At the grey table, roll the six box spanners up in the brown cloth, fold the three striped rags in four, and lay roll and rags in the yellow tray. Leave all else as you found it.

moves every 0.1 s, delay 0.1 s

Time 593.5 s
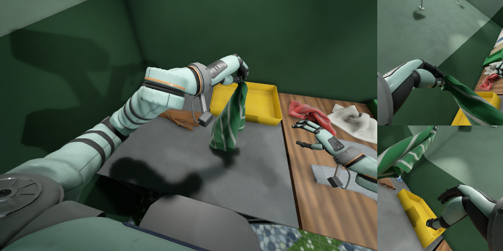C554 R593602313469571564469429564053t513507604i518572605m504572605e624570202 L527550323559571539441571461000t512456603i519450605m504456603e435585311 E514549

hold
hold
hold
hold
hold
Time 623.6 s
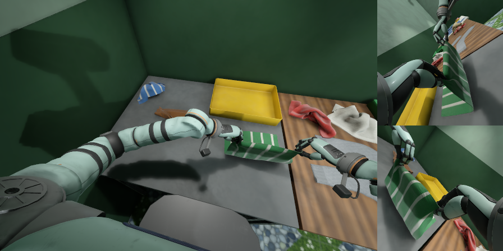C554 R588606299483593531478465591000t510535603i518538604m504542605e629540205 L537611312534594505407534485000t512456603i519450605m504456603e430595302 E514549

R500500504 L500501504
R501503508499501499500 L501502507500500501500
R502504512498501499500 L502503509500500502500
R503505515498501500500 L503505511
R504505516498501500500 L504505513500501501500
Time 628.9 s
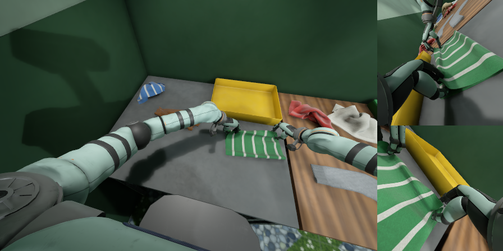C554 R598639336489598516487483598015t509523604i517550606m504552605e622563245 L546639341518598501402518491022t509477604i518439605m503447605e452588307 E514549

Ri500508500
Ri500504499
Ri500501499
hold
hold
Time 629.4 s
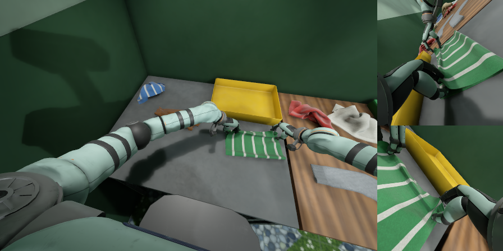C554 R598639336489598516487483598019t509523604i517556605m504552605e622563245 L546639341518598501402518491022t509477604i518439605m503447605e452588307 E514549

hold
R498497499501500500500 L498497500
R499494500 L498495500
R500491500502500501500 L499492501
R500489500503500501500 L498489503
R501487497504500500500 L496487502500500501500
R502483494504500500500 L495485500500501501500
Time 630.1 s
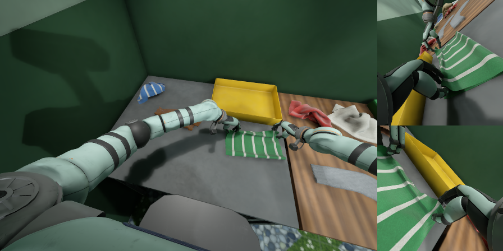C554 R598637336488598519487480597019t509523604i517556605m504552605e623562244 L546637342518598501402518491022t509477604i518439605m503447605e451587308 E514549

R506479488505499500500 L491482496
R510475483506498500500 L486478493500501501500
R511474479506497501500 L484477491500502502500
R510475479506497501500 L484478491500502502500
R508481484504498500500 L487483493
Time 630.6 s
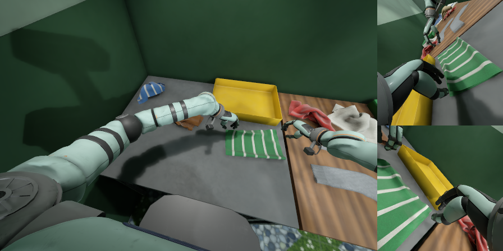C554 R603625329487595528485470594019t509523604i517556605m504552605e627555233 L541627340515599501401515493022t509477604i518439605m503447605e444584311 E514549

R505487489503499500500 L491488496499501501500
R501493494
L498497499
hold
hold
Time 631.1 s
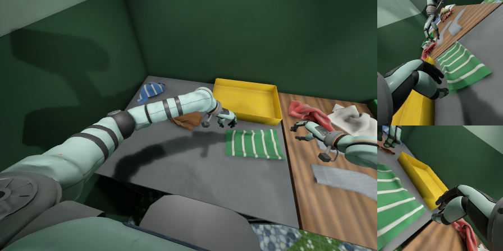C554 R606619325487594533483465592019t509523604i517556605m504552605e629550227 L537622338513599500401513494022t509477604i518439605m503447605e440581313 E514549

hold
hold
R495498500500498499500t504495500i500504500m500509500 L497498499500500499500
R490498500499495499500t504491500i500509500m500514500 L494498499
R484498501498492498500 L489498498501499498500
R479498502497489497500 L485498498501498497500
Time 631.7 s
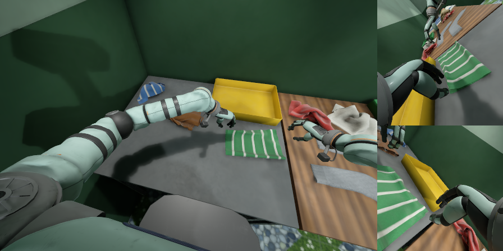C554 R603619325486594531478467592032t512517604i517562605m504561605e629548229 L535622338514599501401514494022t509477604i518439605m503447605e438582313 E514549

R475498502496487496500 L482497498500497497500
R474498501496486496500 L481496497500497496500
R473498501496484496500 L481496497500498496500
R473498501496484496500 L480497497500498497500
R473498501496485495500 L480497497500497497500
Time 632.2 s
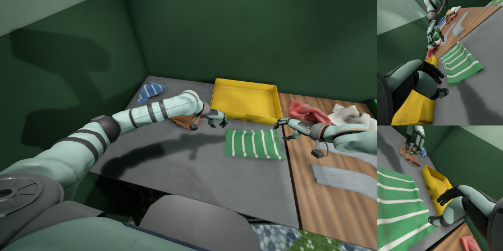C554 R590619327486597521452475584039t513514604i517565605m504565605e624533247 L526620337521598502403521490022t509477604i518439605m503447605e427584310 E514549

R472499502496485495500 L481496497500497496500
R472499502496484496500 L481497497501498496500e482506489
R472500502496484496500 L482498497501498497500
R472503501496485496500e477495527 L483498497500497497500
R471506501497485495500 L485498497500497496500
